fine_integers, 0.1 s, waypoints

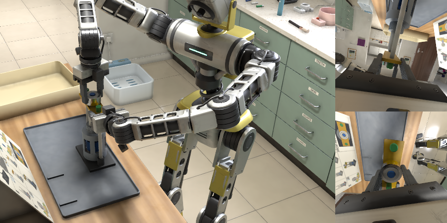R 429 -191 1097, 0 0 -100, -100 7 0, 53. L 455 -130 1072, -38 -89 -26, 92 -39 0, 48. Camera 1332 833 1909, -66 -52 -54, -64 77 4
42882,-19052,109657,21394,-22989,-9,5270,45495,-13016,107238,17234,11428,-13233,4767

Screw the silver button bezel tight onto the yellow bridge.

42882,-19041,109651,21497,-22960,-53,6370,45457,-12945,107310,17331,11345,-13279,4140
